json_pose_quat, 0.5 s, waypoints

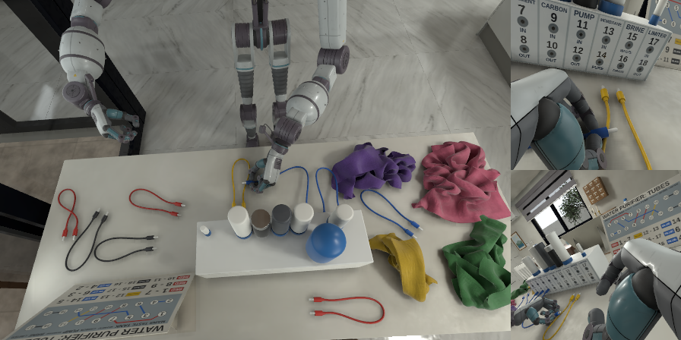R 475 -482 182, 9 90 -43, 98 -2 17, 12, tips 24 36 133, 26 81 135, 9 55 93. L 642 -95 3, 10 -70 -70, -99 -15 1, 0, tips 24 -43 133, 27 -70 136, 9 -54 81. Base. Camera 1049 -53 970, -43 -2 -90, 6 100 -5
{"right": {"position": [0.475, -0.482, 0.182], "rotation": [0.318, -0.570, -0.624, -0.430], "gripper": 0.012, "thumb": [0.024, 0.036, 0.133], "index": [0.026, 0.081, 0.135], "middle": [0.009, 0.055, 0.093]}, "left": {"position": [0.642, -0.095, 0.003], "rotation": [0.254, 0.700, -0.601, 0.290], "gripper": 0.000, "thumb": [0.024, -0.043, 0.133], "index": [0.027, -0.070, 0.136], "middle": [0.009, -0.054, 0.081]}, "base": [0.000, 0.000, 0.000]}

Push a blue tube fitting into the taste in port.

{"right": {"thumb": [0.023, 0.036, 0.133], "middle": [0.009, 0.055, 0.092]}, "left": {"position": [0.642, -0.095, 0.004], "thumb": [0.025, -0.053, 0.128], "index": [0.029, -0.060, 0.130], "middle": [0.009, -0.055, 0.079]}}
